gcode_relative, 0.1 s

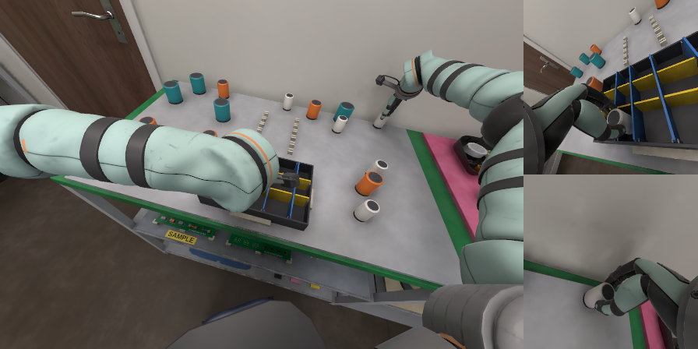R 626 -656 68, 0 0 -100, 49 -87 0, 32, tips 13 17 104, 18 61 106, 4 63 105. L 437 -60 85, 0 -2 -100, -100 -4 0, 27, tips 12 -19 104, 18 -58 105, 4 -59 105. Base. Head -17 38. Camera 219 -28 412, 56 -23 -80, -28 -96 8

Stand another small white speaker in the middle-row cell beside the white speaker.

T1 G91 G1 X-0.3 Y0.2 Z0.4 A0.0 B0.0 C0.0 S31.0
T1 M100 (index) 0.0 3.6 0.0
T1 M100 (middle) 0.0 -1.0 0.0
T2 G91 G1 X0.2 Y0.2 Z-2.1 A0.0 B0.0 C0.0 S12.7
T2 M100 (thumb) -1.0 9.0 2.0
T2 M100 (index) 1.0 -6.0 1.0
T2 M100 (middle) 0.0 -3.0 0.0
